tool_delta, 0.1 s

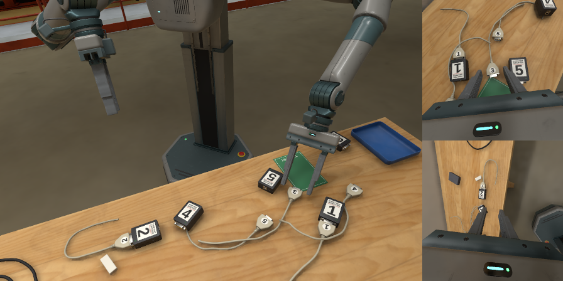R -271 360 558, 12 92 -38, -25 40 88, 36. L 200 614 494, -30 82 -48, -85 0 53, 62. Camera 645, -5 65 75, 100 7 0

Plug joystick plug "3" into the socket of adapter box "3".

R500500500 L500500515500501500500
